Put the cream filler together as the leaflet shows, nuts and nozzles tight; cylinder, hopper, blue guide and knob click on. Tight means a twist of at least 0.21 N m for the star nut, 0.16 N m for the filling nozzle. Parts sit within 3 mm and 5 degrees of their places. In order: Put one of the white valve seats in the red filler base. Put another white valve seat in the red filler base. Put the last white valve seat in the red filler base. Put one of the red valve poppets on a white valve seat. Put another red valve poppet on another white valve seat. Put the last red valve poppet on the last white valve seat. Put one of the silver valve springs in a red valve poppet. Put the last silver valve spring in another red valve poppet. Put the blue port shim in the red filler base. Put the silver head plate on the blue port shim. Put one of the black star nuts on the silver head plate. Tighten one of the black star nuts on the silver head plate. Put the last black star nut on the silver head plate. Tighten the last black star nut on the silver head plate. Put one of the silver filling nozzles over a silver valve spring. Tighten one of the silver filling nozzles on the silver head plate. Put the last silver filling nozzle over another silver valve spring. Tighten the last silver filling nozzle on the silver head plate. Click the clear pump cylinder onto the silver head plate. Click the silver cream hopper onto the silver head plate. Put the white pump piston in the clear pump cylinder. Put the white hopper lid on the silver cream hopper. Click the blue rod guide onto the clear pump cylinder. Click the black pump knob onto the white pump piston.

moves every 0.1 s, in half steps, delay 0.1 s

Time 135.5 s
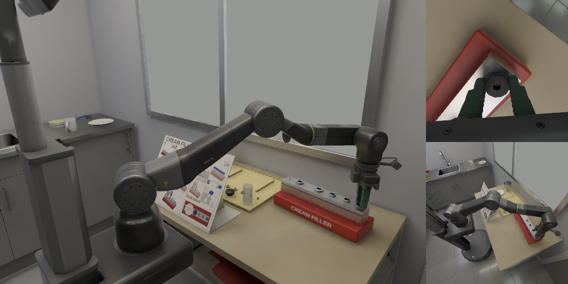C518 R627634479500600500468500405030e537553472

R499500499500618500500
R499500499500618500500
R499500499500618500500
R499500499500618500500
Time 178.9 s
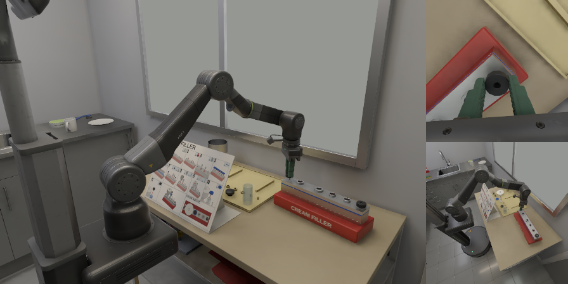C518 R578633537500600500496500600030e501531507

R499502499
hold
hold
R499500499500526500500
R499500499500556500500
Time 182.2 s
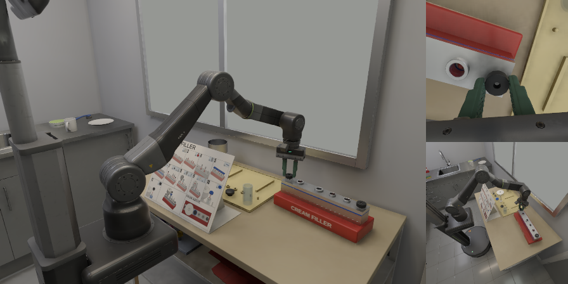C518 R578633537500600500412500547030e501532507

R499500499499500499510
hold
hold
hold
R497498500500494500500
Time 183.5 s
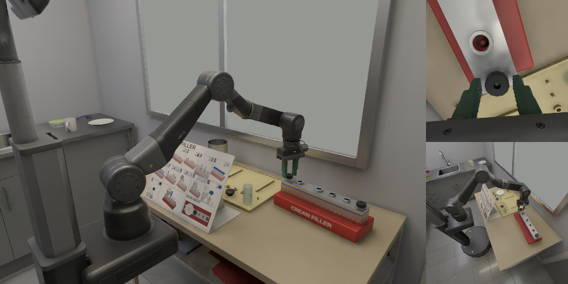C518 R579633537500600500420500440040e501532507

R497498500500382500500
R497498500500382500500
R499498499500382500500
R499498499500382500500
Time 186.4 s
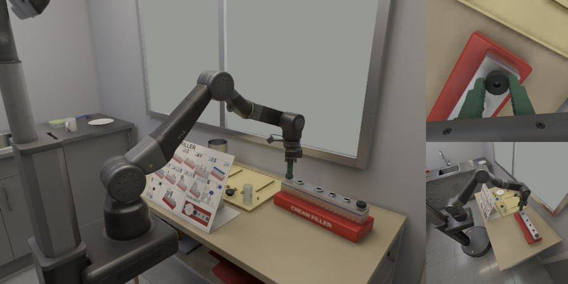C518 R579633537500600500542500591030e501532507

R497498500500618500500
R497498500500618500500
R497498500501618499500
R499498499501618499500
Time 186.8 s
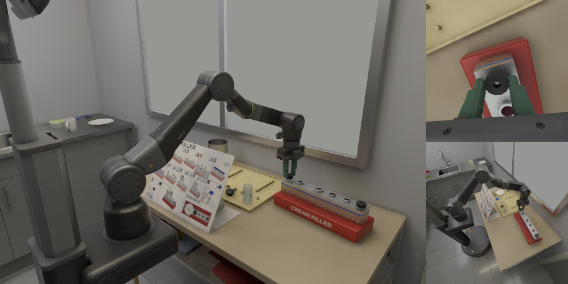C518 R578633537500600500596500527030e501532507

R499498499500618500500
R499498499501618499500
R499498499501618499500
R499498499500618500500
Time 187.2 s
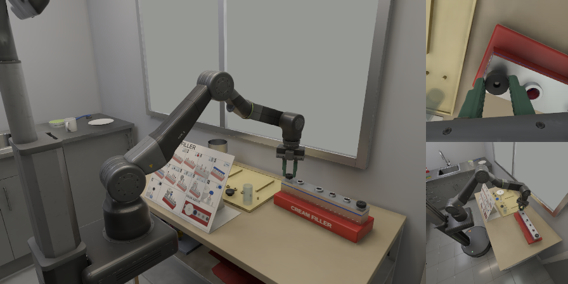C518 R578633537500600500582500443030e501532507

R499498499500618500500
R499498499500618500500
R499498499500620500500
R499498499500620500500
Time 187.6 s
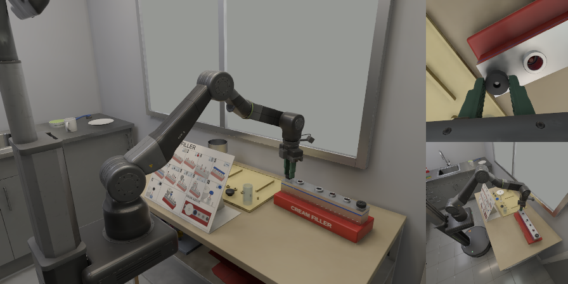C518 R578633537500600500509500400030e501532507

R499498499500618500500
R499498499500618500500
R499498499500618500500
R499500499499618499500
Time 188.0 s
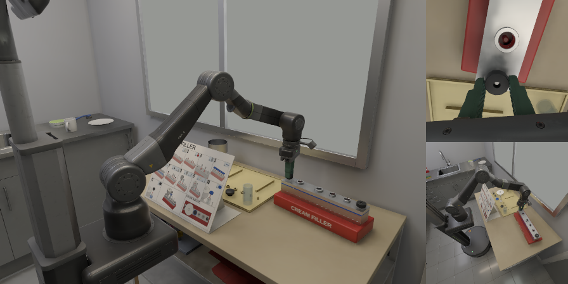C518 R578633537500600500429500429030e501532507

R499500499499618499500
R499500499501618499500
R497500497501612499500
R497500497500590500500
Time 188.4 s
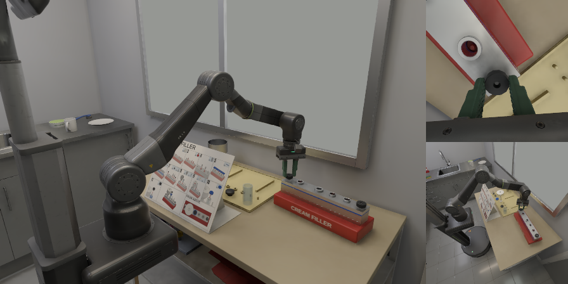C518 R578633537500600500400500508030e501532507

R497498497500564500500
R497498497499534499500
R497498497499512499500
hold
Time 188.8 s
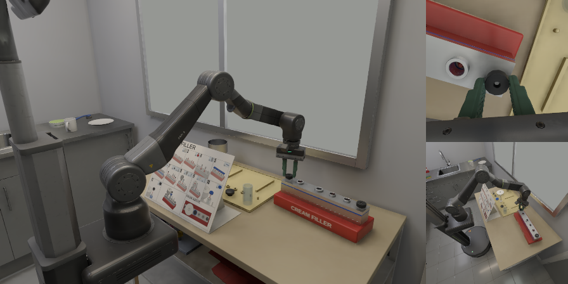C518 R579633537500600500411500546030e501532507

hold
R497498497500498500510
hold
hold
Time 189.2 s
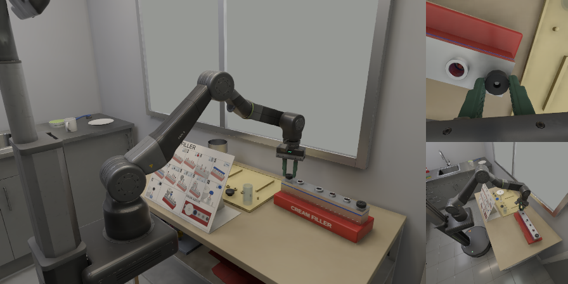C518 R579633537500600500411500547030e501532507

hold
hold
hold
R499500501500496500500
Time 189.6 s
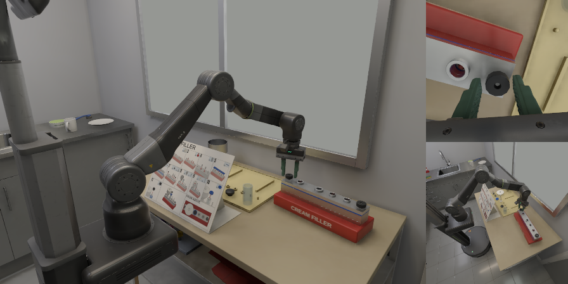C518 R578633537500600500411500546040e501532507

R499500501500474500500
R497498500499446499500
R496498499499416499500
R497498500500394500500
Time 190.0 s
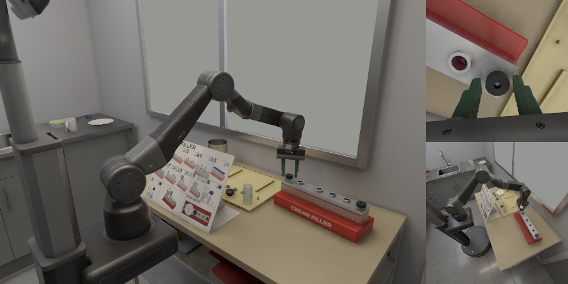C518 R578633537500600500401500511040e501532507

R499498499500384500500
R499498499500382500500
R499498499500382500500
R499498499499382501500
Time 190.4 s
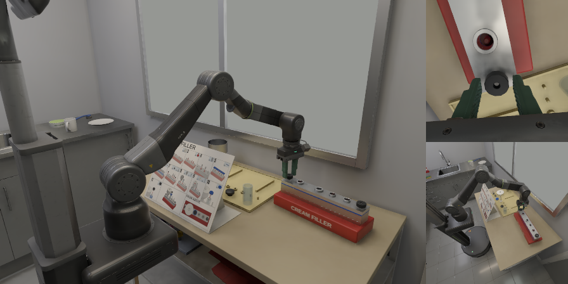C518 R579633537500600500427500431040e501532507

R497498500499382501500
R497498500500382500500
R497498500500382500500
R499498499500382500500
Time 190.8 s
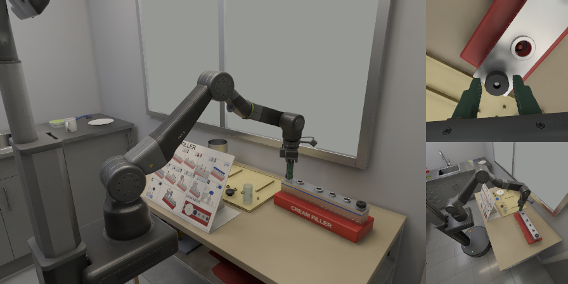C518 R578633537500600500506500400040e501532507

R497498500500382500500
R499498499500382500500
R497498500500382500500
R497498500500382500500
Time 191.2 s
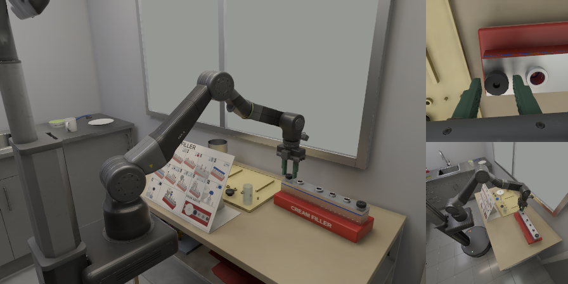C518 R579633537500600500580500440040e501532507

R497498500499382499500
R499498499499382499500
R499498499500382500500
R499498499500382500500
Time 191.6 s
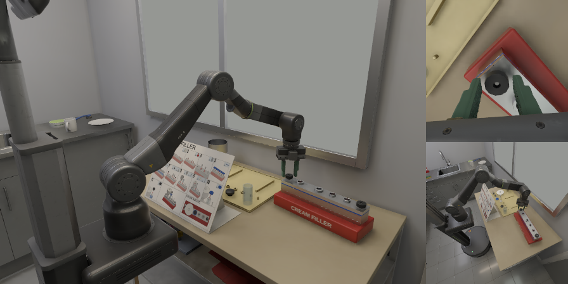C518 R579633537500600500597500523040e501532507

R497498500500382500500
R497498500500382500500
R497498500500382500500
R499498499500388500500
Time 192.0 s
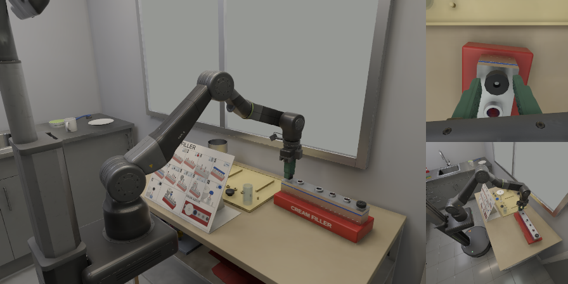C518 R579633537500600500545500590040e501532507

R497498500500410500500
R497498500500436500460
R497498500500466500500
hold
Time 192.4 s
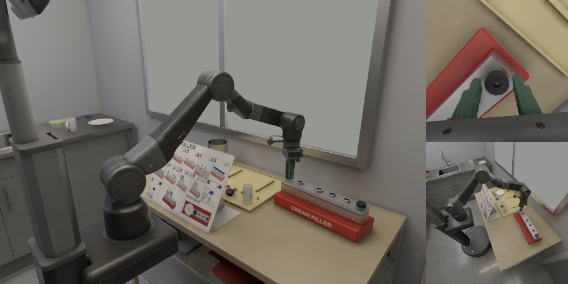C518 R578633537500600500496500600040e501532507

hold
hold
hold
R499498499500504500500
R499498499500526500500
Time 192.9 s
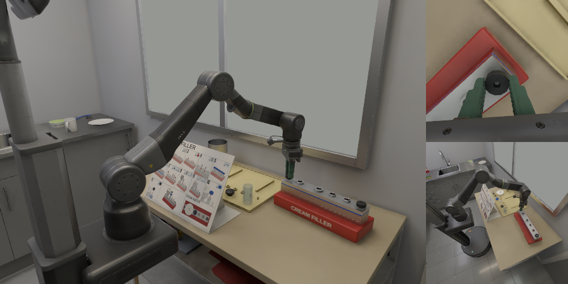C518 R579633537500600500496500600030e501532507

R499498499501554499500
R499498499501584499500
R499500499500606500500
R499500499500616500500
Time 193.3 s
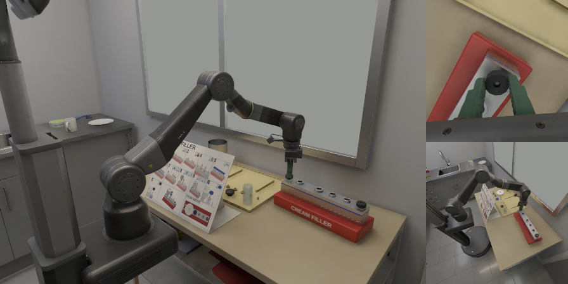C518 R579633537500600500542500591030e501532507

R499500499500618500500
R499500499500618500500
R499500499500618500500
R499500499500618500500
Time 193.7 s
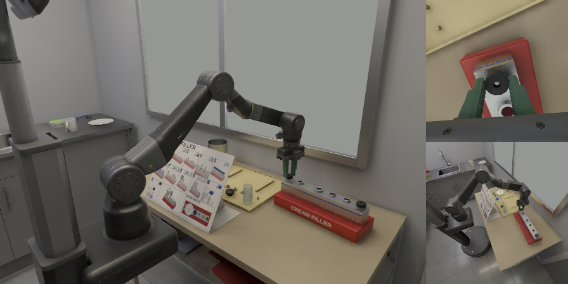C518 R578633537500600500596500526030e501532507

R499500499500618500500
R499500499500618500500
R499500499499618499500
R499500499499618499500
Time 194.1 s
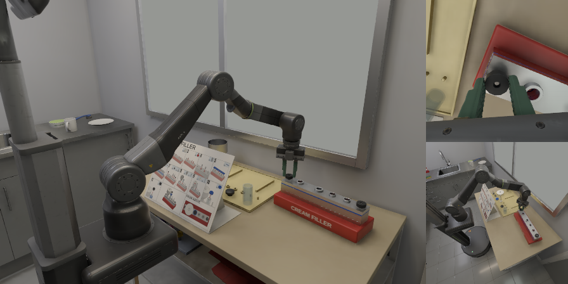C518 R578633537500600500582500443030e501532507

R499500499501618499500
R499500499501618499500
R499500499500618500500
R499500499500618500500
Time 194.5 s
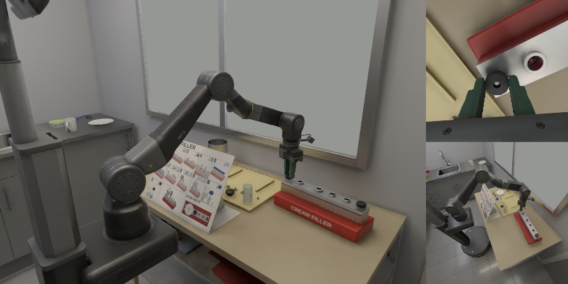C518 R578633537500600500509500400030e501532507

R499500499500618500500
R499500499500618500500
R499500499500618500500
R499500499500620500500
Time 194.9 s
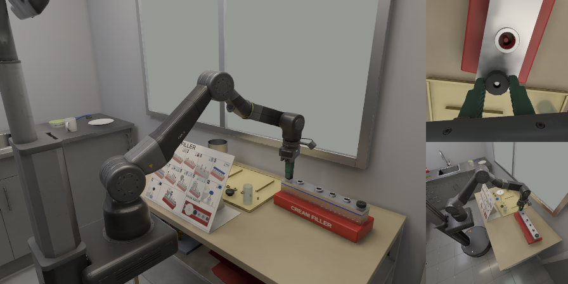C518 R578633537500600500430500429030e501532507

R499500499500620500500
R499500499500618500500
R499500499500612500500
R499500499500590500500
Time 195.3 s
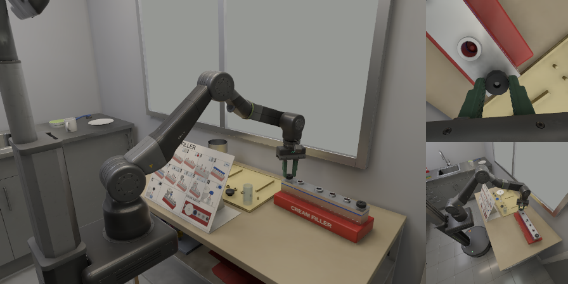C518 R578633537500600500400500508030e502532507

R499500499500564500500
R499500499499534499500
hold
hold
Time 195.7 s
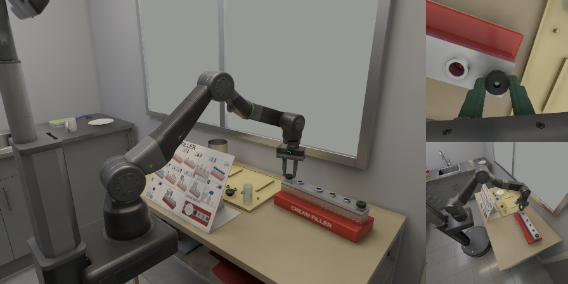C518 R578633537500600500411500546030e502532507

hold
R499500499500500500510
hold
hold
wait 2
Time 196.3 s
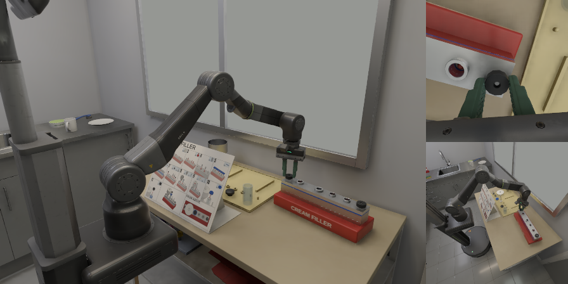C518 R579634537500600500412500547040e502532507

hold
R497496500500484500500
R497496500500460500500
R497498500501430499500
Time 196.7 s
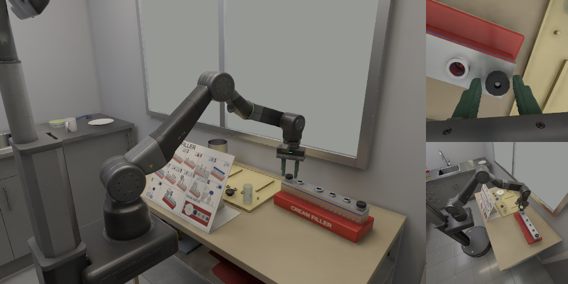C518 R579634537499600500406500534040e502532507

R497498500501404499500
R497498497499388499500
R499498499499384499500
R497498500499382501500
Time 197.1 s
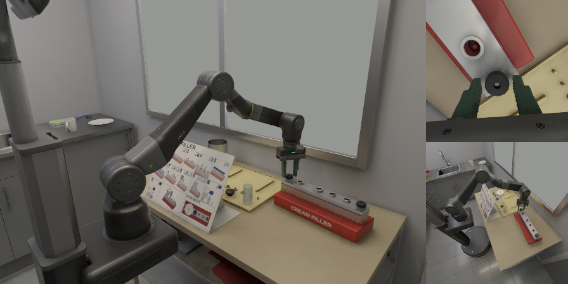C518 R578634537501600500409500459040e501532507

R497498500499382501500
R499498499500382500500
R499498499500382500500
R499498499500382500500
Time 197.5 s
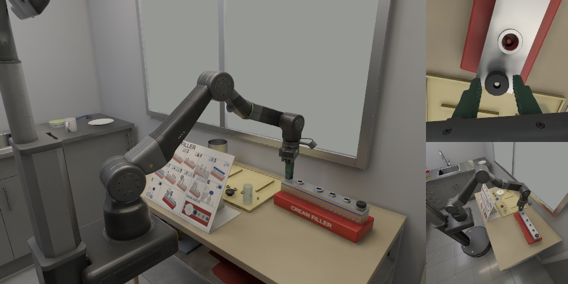C518 R579633537500600500473500404040e501532507

R497500500500382500500
R497498500500382500500
R497498500500382500500
R499498499499382499500
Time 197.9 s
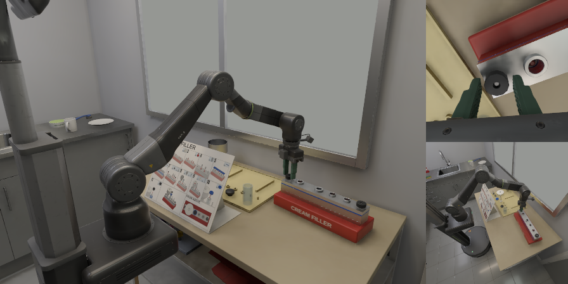C518 R578634537500600500557500418040e501532507

R499498499499382499500
R497498500500382500500
R497498500500382500500
R499498499500382500500
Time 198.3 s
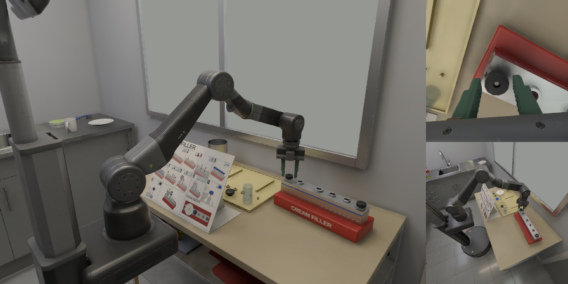C518 R578634537500600500600500491040e501532507

R497498500499382499500
R497498500499382499500
R497498500500382500500
R499498499500382500500
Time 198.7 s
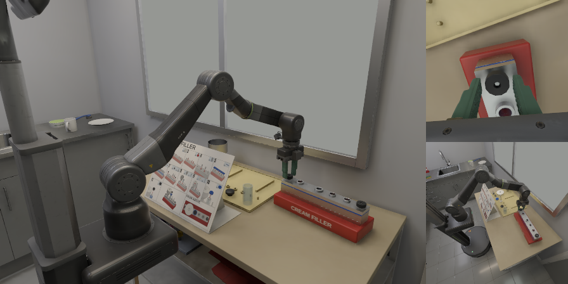C518 R578633537500600500571499570040e501532507

R499498499500384500500
R497498500500398500500
R497498500500422500500
R497498500499450499460
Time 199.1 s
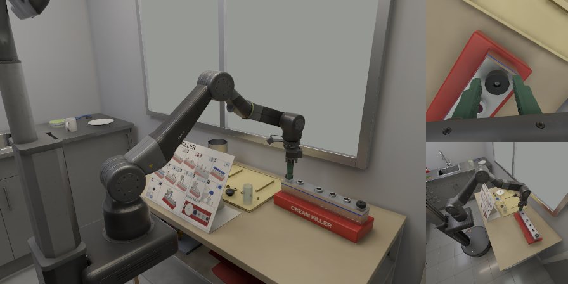C518 R579633537500600500505500600040e501532507

hold
R499498499500496500500
hold
hold
